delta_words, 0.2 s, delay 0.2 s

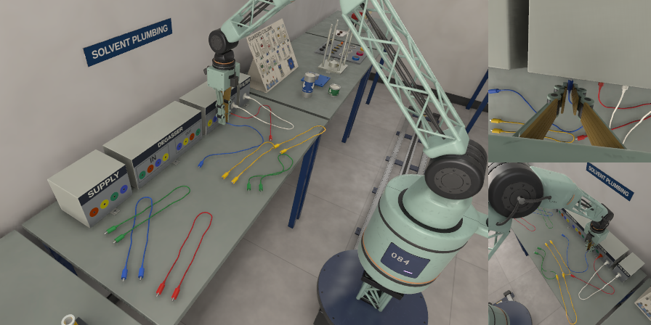R -50 760 1180, 1 100 -1, 52 0 86, 12. Camera 1651, 3 65 76, 100 -5 0

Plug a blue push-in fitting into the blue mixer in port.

R left 3 down 2 away 2 tipleft 1 close 12
